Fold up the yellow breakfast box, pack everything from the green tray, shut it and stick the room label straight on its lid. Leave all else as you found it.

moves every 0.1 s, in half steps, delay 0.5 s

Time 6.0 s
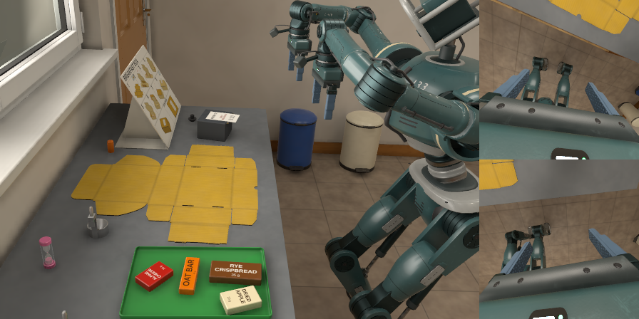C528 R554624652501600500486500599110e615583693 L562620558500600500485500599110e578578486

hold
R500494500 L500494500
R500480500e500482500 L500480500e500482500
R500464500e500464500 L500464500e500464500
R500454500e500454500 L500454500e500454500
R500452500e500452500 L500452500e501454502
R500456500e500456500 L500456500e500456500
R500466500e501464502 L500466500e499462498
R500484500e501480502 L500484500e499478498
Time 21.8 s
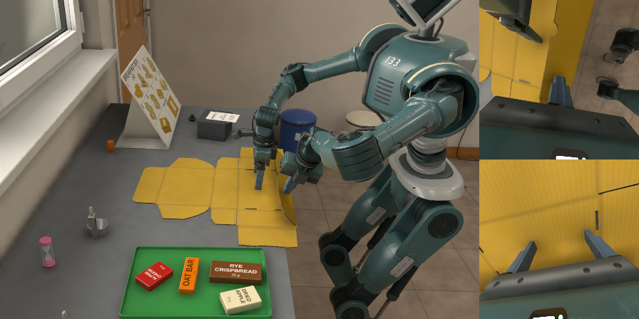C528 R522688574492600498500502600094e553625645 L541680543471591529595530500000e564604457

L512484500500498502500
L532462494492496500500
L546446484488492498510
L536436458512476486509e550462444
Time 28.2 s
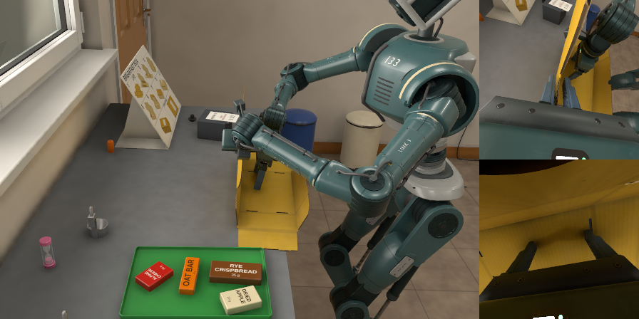C528 R522688574482598498502502600094e553625646 L508644539495566575600504502015e572623455

hold
L498500500500500500500
L498502500
L500506500
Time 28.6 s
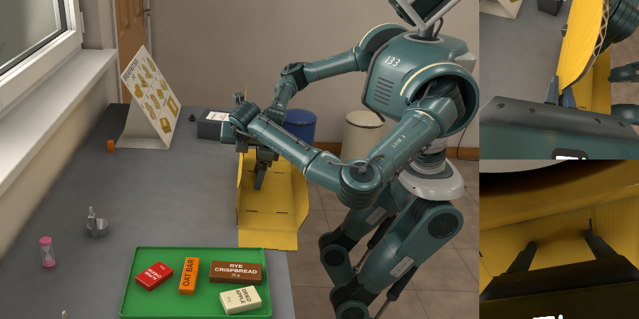C528 R522688574482598498502502600094e553625646 L508644541498571571600504498003e568621459

L500510500
L500512500
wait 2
L508512500
R504508504504500498485 L514514500
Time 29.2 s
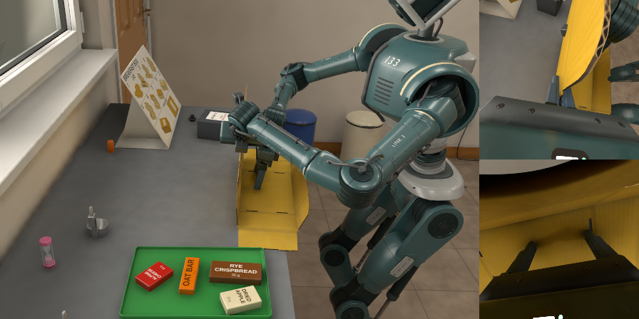C528 R522688574482598498502502600094e553625646 L508644541499571571600504498003e567621459

R504484508 L512514500
R502458520502502500474
R502456544482510502500
R507478572462516504477e561490623
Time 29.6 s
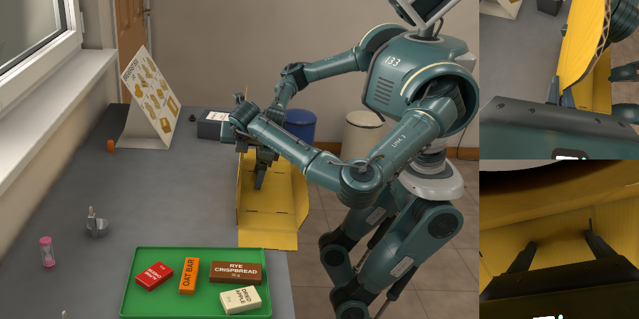C528 R522688574482598498502502600094e553625646 L508644541498571571600505498003e568621459

R509492590452520504500
R509494594450522504478
R507496594452522504500
R505496594452520504477
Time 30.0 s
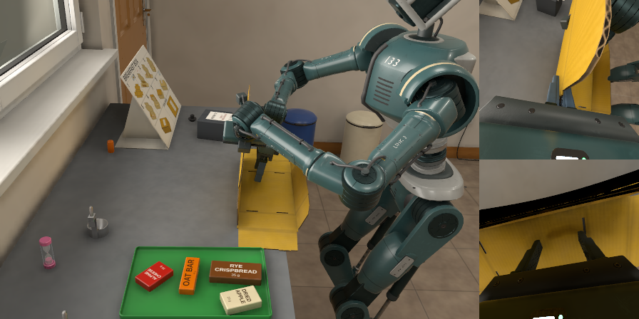C528 R522682576482598497503504600066e553623648 L509644541497571571600506498003e569621458

R497494586452520504500 L504514500
R479494576454522504484
R437500555466522502500
R400506531478520498493
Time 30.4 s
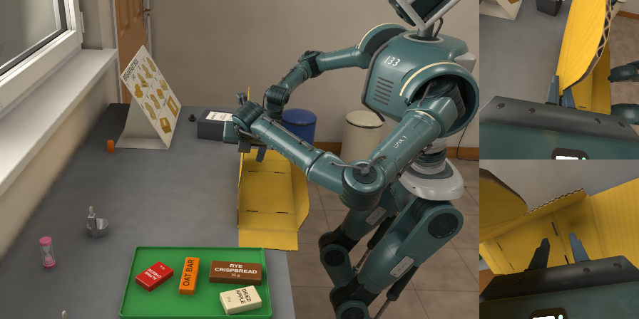C528 R524679593477593470516534593039e571621676 L509644541497571571600506498003e569621458

R400508495482510498500
R422504467482500502500
R459500438480482506500e458540460
R493498422478470508500e468540462
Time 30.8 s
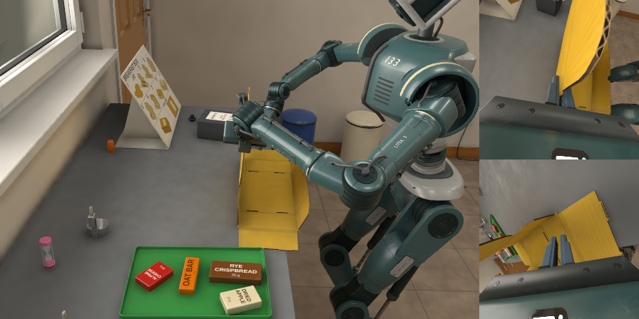C528 R521678615466575443529566569005e593614692 L509644541497571571600506498003e569621458

R526502450486474506500
R552510488496482502500
R562520501508478498500 L504514500500500496500
R560526491514468496500
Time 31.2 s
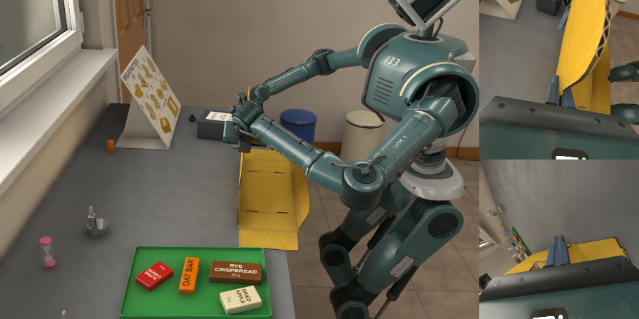C528 R503679614463567436533574558000e586621686 L509644541498571571600505498003e569621458

R550526474518462496500
R542520460518464498500
R536510448514476504500
R533506440508486510500
